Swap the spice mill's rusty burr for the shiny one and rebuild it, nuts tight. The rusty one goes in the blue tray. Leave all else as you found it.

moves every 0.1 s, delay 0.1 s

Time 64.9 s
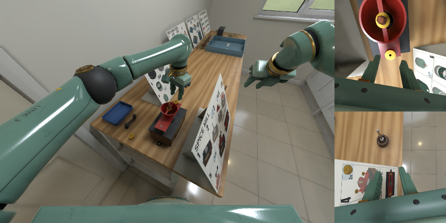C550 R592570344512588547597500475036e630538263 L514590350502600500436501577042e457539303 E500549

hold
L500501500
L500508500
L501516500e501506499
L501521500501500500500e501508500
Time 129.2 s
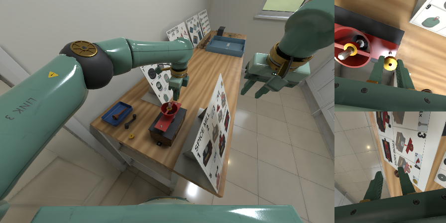C550 R571558318511596527408499539032e625507261 L514592350501600501537499593025e460527302 E500549

L499507500
L499514500
L500516500
L500514499
L500508499
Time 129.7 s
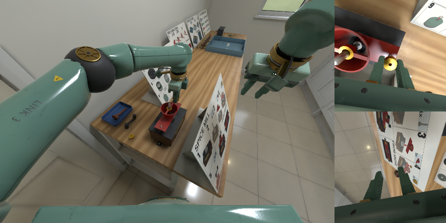C550 R571559318511596527408499539032e625507261 L514597350501600500537500593025e461530302 E500549

hold
hold
hold
L499500500
hold
L499502500
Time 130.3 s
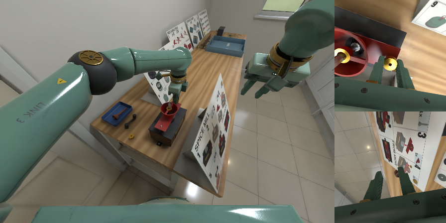C550 R571559318510596527408499539032e625507261 L514600350501600500537499593025e461531302 E500549

L500504499
L500505499
L500505500
L499502500
hold
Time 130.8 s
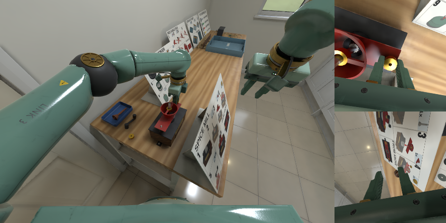C549 R571558318511596527408499539032e625507262 L514601350501600500537499593025e461532302 E500549

hold
L499501500500523500500
L499501500500546500500
L499501500500556501500
L499501500500558501500e499507500
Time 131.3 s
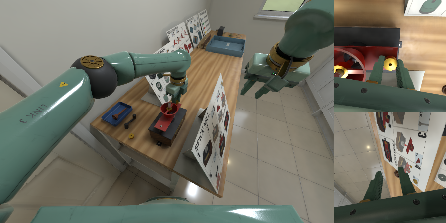C549 R571559318510596527408499539032e625507262 L514601350501600500571499570025e460534303 E500549

L499501500500559500500
L499501500500558500500
L499501500500558500500
L499501500500558500500
L499501500500557500500e500505500
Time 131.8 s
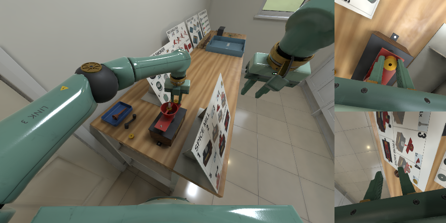C549 R571558318510596527408499539032e625507261 L514601350501600500596499472025e459538303 E500549

L499501500500557500500
L499501500501559500500
L499501500501558500500
L499501500500558500500
L499501500500559500500
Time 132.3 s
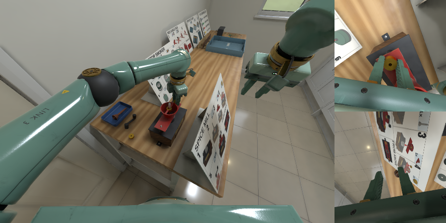C550 R571558318510596527408499539032e625507261 L514601350501600500525500403025e459541303 E500549

L499501500500559500500e500505499
L499501500500558500500
L499501499500558500500
L499501499500559500500
L499501499500559500500
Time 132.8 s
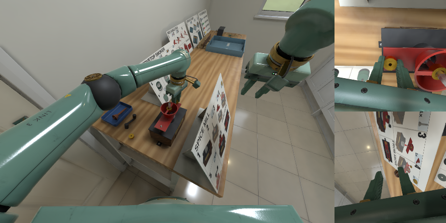C550 R571558318510596527408499539032e624507261 L514601350501600500428501431025e459544302 E500549

L499501499500557500500
L499501500500557500500e500503499
L499501499500558500500
L500501499500558500500
L500501499500559500500
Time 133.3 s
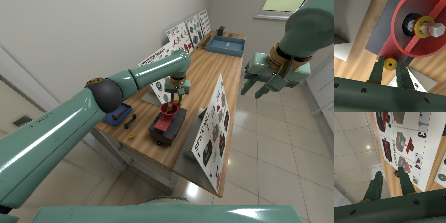C549 R571558318510596527408499539032e624507261 L514601350501600500404501527025e459547302 E500549

L500501499500558500500
L499501499500554500510
L499501499500535500500
L500501500500513500500
hold
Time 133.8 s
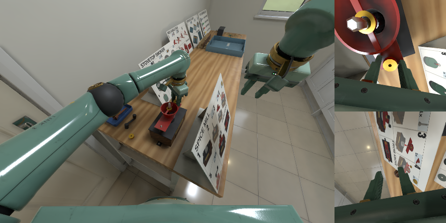C550 R571558318511596527408499539032e625507261 L514602350501600500455500589035e460550301 E500549

L500499499500497500500
L500499499500479500500
L500499500500458500500e499494501
L500499500500448500500
L499499500500447500500
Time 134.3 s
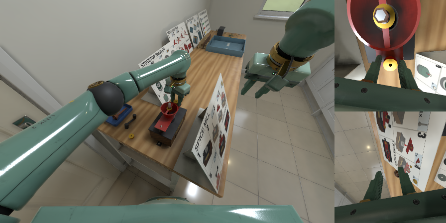C550 R571558318511596527408499539032e625507261 L514602350501600500424500565035e460549301 E500549

L500499499500447500500
L500500499500447500500
L500500499500446500500e498493501
L500499500500446500500
L499499500500447500500
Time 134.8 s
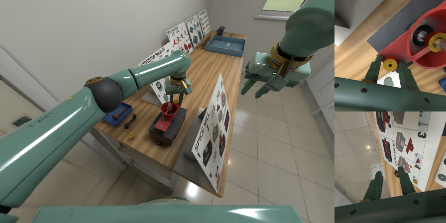C550 R571558318511596527408499539032e625507261 L514602350501600500404501472035e459546302 E500549

L500500499500447500500
L500499499500446500500
L500499499500447500500
L499499500500446500500e500492501
L499500500500447500500
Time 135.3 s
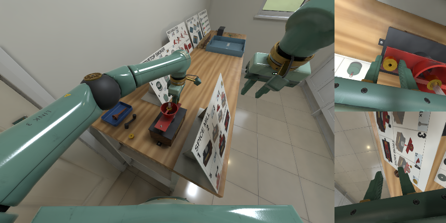C550 R571558318511596527408499539032e625507261 L514602350501600500469500405035e459544302 E500549

L500499500500446500500
L500500499500446500500
L500499499500447500500
L500499499500447500500
L499499500500447500500e501491500
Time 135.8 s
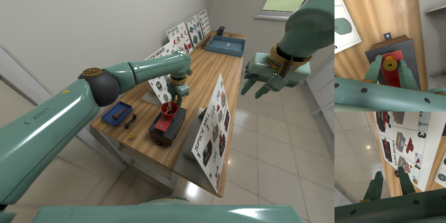C550 R571558318511596527408499539032e625507261 L514602350501600500562500421035e459541303 E500549

L500499500500446500500
L500499500500446500500
L500500499500447499500
L500499499500446499500
L500499499500450500500e502491499
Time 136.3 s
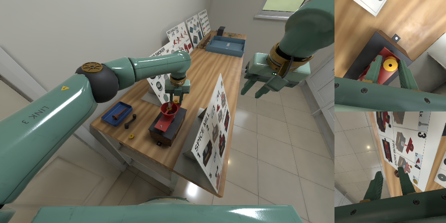C550 R571558318510596527408499539032e625507261 L514602350501600500600499507035e460538303 E500549

L500500500500468500500
L500499500500488500500
hold
L499499499500500500465
hold
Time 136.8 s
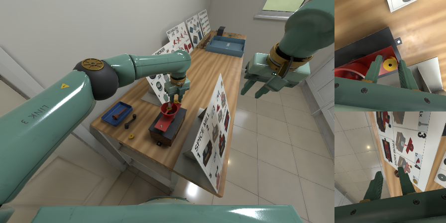C550 R571559318511596527408499539032e625507261 L514602350501600500589499545030e460535302 E500549

hold
hold
L499500500500504500500
L499500499500524500500
L499500499500545500500
L499500499500556500500
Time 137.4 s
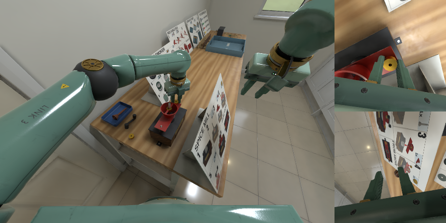C549 R571559318510596527408499539032e624507261 L514602350501600500595499533026e460536303 E500549

L499500499500557500500
L499500499500557500500
L499500499500558500500e499505500
L499500499500557500500
L499500499500557500500
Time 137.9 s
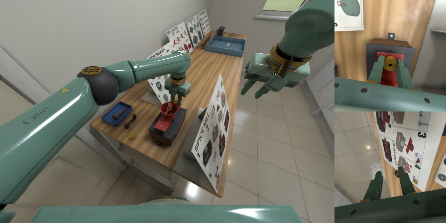C550 R571559318510596527408499539032e624507261 L514602350501600500576499435026e459540303 E500549

L499500499500557500500
L499500499500557500500
L499500499500558500500
L499500500500557500500e501503500
L499500500500558500500
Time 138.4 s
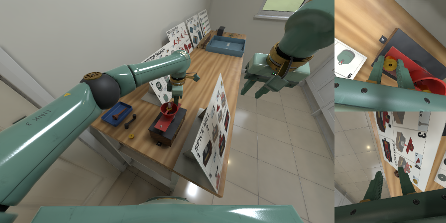C550 R571559318510596527408499539032e624507261 L514602350501600500483500402026e459544302 E500549

L499500500500558500500
L499499500501557500500
L499499500501557500500
L499499500500557500500
L499499500500557500500
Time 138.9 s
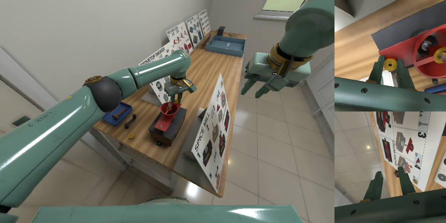C550 R571558318510596527408499539032e624507261 L514602350501600500406501466026e459546302 E500549

L499499500500558500500e500502499
L500499500500558500500
L500499500500558500500
L500499500500553500510
L500499500500533500509
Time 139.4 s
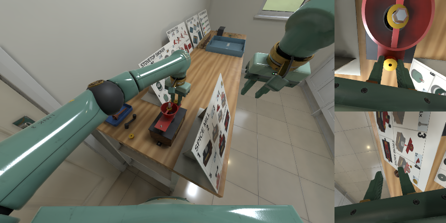C549 R571558318511596527408499539032e625507261 L514602350501600500424501565026e460549301 E500549

L500500499500513499500
hold
hold
hold
L500499499500477500500
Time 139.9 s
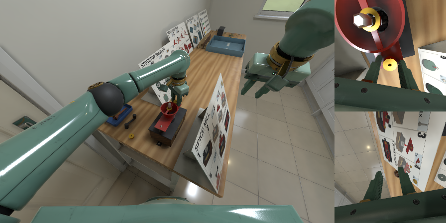C550 R571558318511596527408499539032e625507261 L514602350501600500447501585035e460550301 E500549

L500499499500453500500
L500499500500443500500e500493501
L500500500500443500500
L500499500500443500500
L500500499500442500500
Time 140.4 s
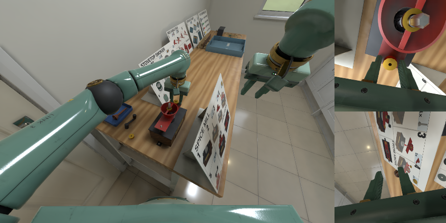C550 R571559318511596527408499539032e625507261 L514602350501600500404501526035e459548302 E500549

L499499499500443500500
L499499499500443500500e499492502
L499499500500443500500
L500499500500443500500
L500500500500442500500
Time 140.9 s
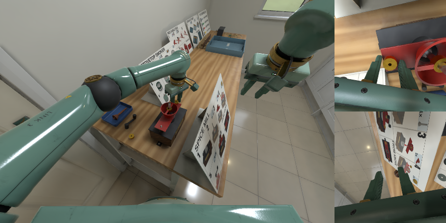C550 R571559318511596527408499539032e625507262 L514602350501600501429501430035e459545302 E500549

L500499499500443500500
L500499499500444500500e500492501
L500499499500443500500
L499499500500443500500
L499499500500442499500
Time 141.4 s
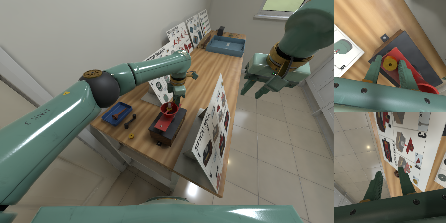C550 R571558318511596527408499539032e625507261 L514602350501600501525500403035e459542303 E500549

L500499500500443499500
L500500499500443500500e502491500
L500500499499443500500
L500499500500443500500
L500499500500442500500
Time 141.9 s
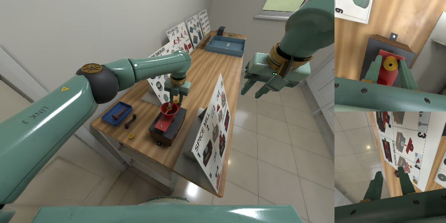C550 R571558318511596527408499539032e625507261 L514602350501600500596499473035e460538303 E500549

L500499499500443499500
L500499499500443499500e501490500
L499499499500443500500
L500499500500442500500
L500500500500447500500
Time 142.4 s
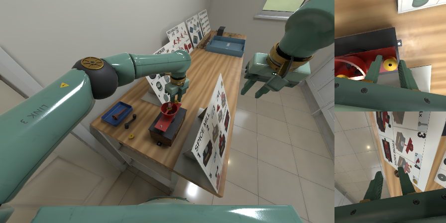C550 R571558318511596527408499539032e625507261 L514602350501600500571499571035e461534302 E500549

L500499500500466500500
L500499499500487500500
hold
L499500499500501500465
L499500500500501500500
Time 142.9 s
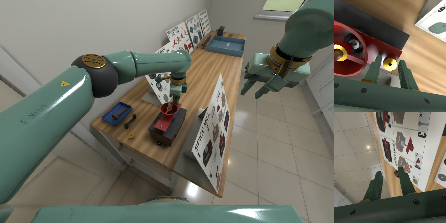C550 R571558318511596527408499539032e625507261 L514602350501600500526500596035e461533302 E500549

hold
hold
L500500500500504500500
L500500500500523500500
L500500500500544500500
